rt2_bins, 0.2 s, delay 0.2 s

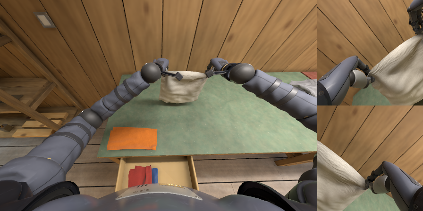R 636 -275 1097, 47 3 -88, 88 5 47, 0, tips 15 40 125, 21 48 125, 8 49 127, -12 47 122, -28 49 109. L 630 -35 1097, 45 -12 -89, -85 24 -46, 0, tips 14 -40 125, 21 -50 126, 7 -48 125, -13 -47 122, -27 -49 110. Base. Head 0 52. Camera 127 -1 1452, 62 0 -79, 0 -100 0

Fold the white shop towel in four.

0 114 128 110 127 128 129 255 128 128 128 128 128 128 128 128 128 128 128 128 128 128 128 114 128 110 129 128 124 255 128 128 128 128 128 128 128 128 128 128 128 128 128 128 128 128 128 128 128 128
